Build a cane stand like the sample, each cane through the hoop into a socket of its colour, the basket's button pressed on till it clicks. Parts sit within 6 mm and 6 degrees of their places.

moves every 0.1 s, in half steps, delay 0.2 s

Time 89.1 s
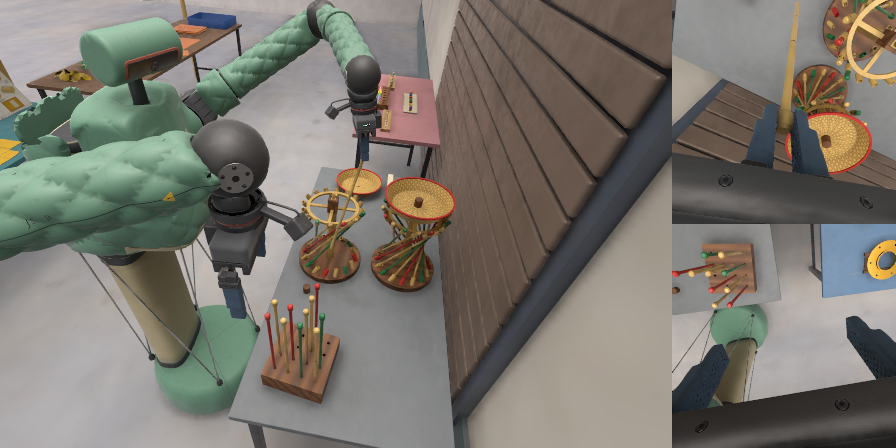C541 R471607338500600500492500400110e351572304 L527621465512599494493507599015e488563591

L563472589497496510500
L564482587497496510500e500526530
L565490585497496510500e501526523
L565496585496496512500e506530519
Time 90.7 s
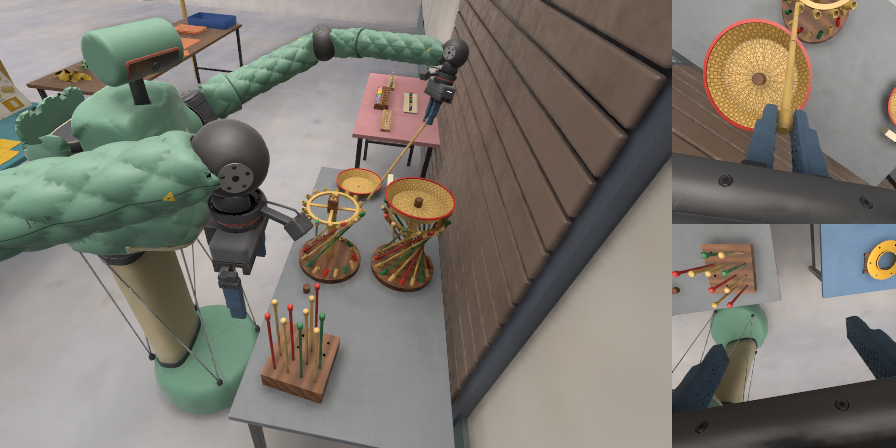C541 R471607338500600500492500400110e350572304 L585627532480596482479513597015e490589612

L490518501
L493504501
hold
hold
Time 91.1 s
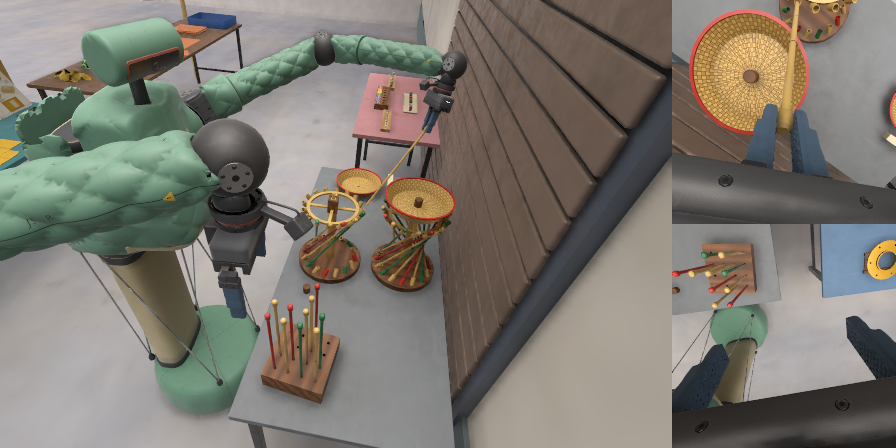C541 R471607338500600500492500400110e350572304 L585635534478596482478513597015e490593614

L492508507
L484520509497498501500
L478530504
L471534495
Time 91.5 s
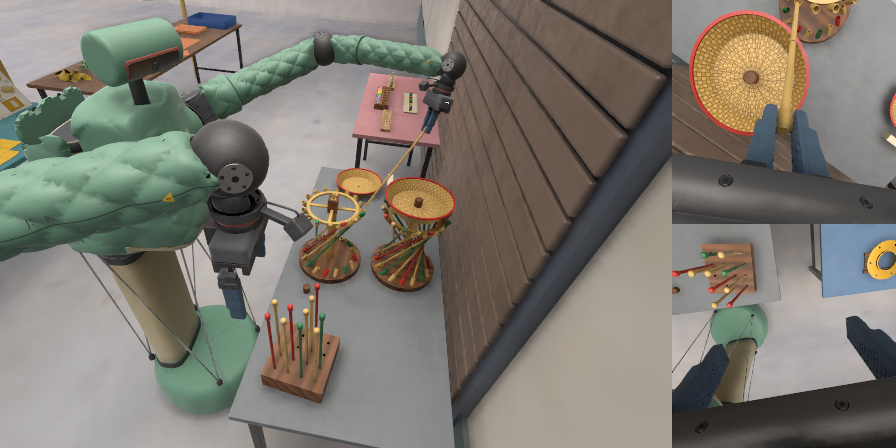C541 R471607338500600500492500400110e350572304 L585636534478596482478513597015e490593614

L457550488499500497500
L443564483e488522526
L436576479499498497500
L437580477499498497500
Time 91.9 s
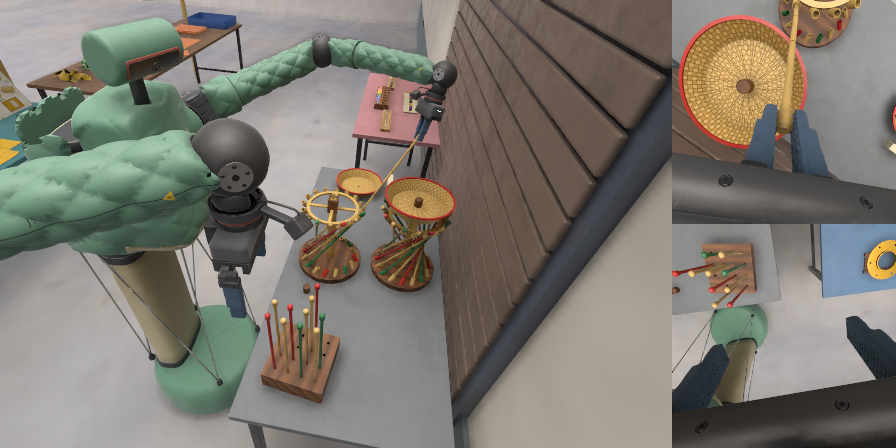C541 R471607338500600500492500400110e350572304 L579645533479596480477515596015e487597620

L442584478
L445580479498500499500
L450576480e501528507
L453568481499498497500
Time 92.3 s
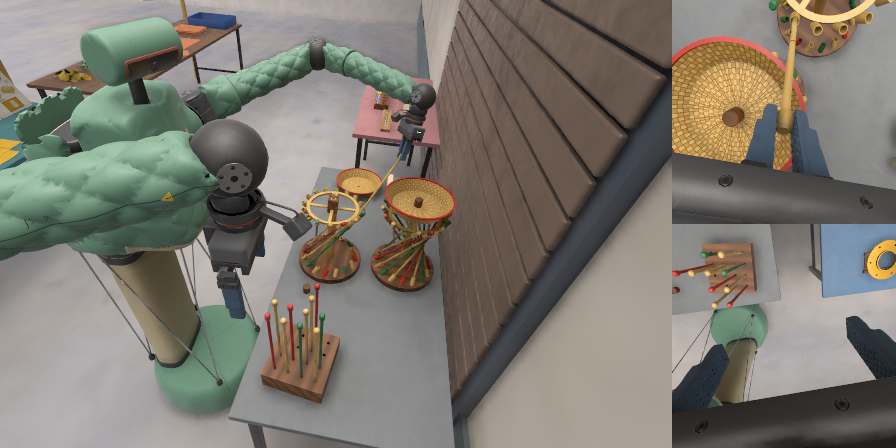C541 R471607338500600500492500400110e350572304 L566662528481596480476515596015e484602627

L458558482
L462552486499500497500
L465548488
L469542490499500497500
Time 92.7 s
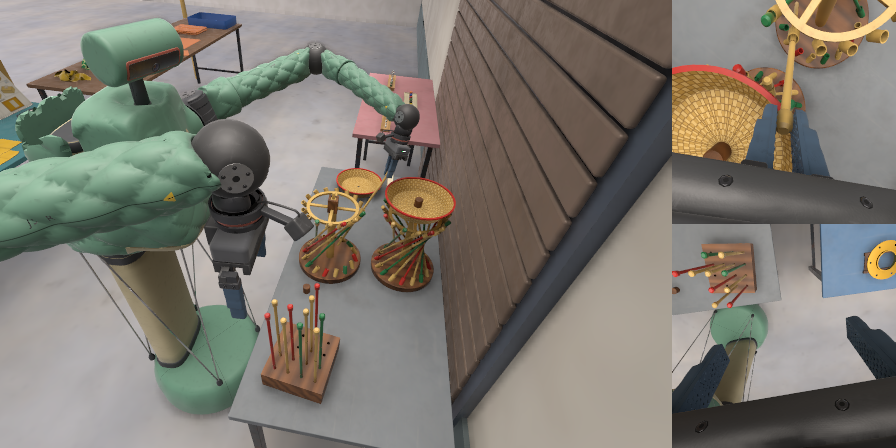C541 R471607338500600500492500400110e350572304 L557676524483596480476516596015e483607630

L473536490499498497500
L475536491
L474538488499500502500e512514491
L474544488500502504500e518518483
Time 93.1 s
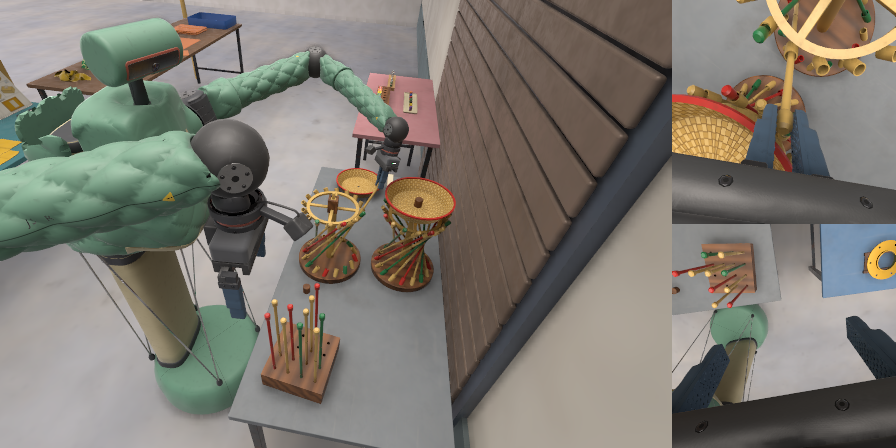C541 R471607338500600500492500400110e350572304 L550688521485597479476517596015e482611632

L475544487501504507500e524522477
L480542487501504510500e526522473
L488524493501502507500
hold
